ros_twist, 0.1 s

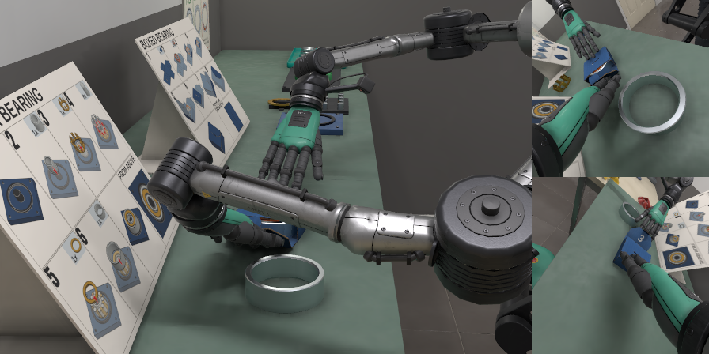R 497 -11 23, 0 -4 -100, -2 100 -4, 30, tips 56 104 74, 27 143 97, 5 154 102, -18 145 97, -40 123 85. L 481 327 -4, -7 -1 -100, -6 100 -1, 29, tips 55 -104 75, 27 -144 97, 4 -152 103, -17 -145 98, -40 -122 85. Base. Camera 161 1061 426, 34 -88 -32, -93 -36 -1

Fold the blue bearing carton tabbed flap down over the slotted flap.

right_twist: {linear: {x: 0.000, y: 0.000, z: 0.000}, angular: {x: 0.00, y: 0.00, z: 0.00}}
right_gripper: {position: 0.014}
right_thumb: {thumb_x: 0.000, thumb_y: 0.000, thumb_z: 0.000}
right_index: {index_x: 0.000, index_y: 0.000, index_z: 0.000}
right_middle: {middle_x: 0.000, middle_y: 0.000, middle_z: 0.000}
right_ring: {ring_x: 0.000, ring_y: 0.000, ring_z: 0.000}
right_little: {little_x: 0.000, little_y: 0.000, little_z: 0.000}
left_twist: {linear: {x: 0.006, y: -0.064, z: 0.000}, angular: {x: -0.08, y: -0.14, z: 0.01}}
left_gripper: {position: 0.030}
left_thumb: {thumb_x: 0.000, thumb_y: 0.000, thumb_z: 0.000}
left_index: {index_x: 0.000, index_y: 0.000, index_z: 0.000}
left_middle: {middle_x: 0.000, middle_y: 0.000, middle_z: 0.000}
left_ring: {ring_x: 0.000, ring_y: 0.000, ring_z: 0.000}
left_little: {little_x: 0.000, little_y: 0.000, little_z: 0.000}
cmd_vel: {linear: {x: 0.000, y: 0.000}, angular: {z: 0.00}}
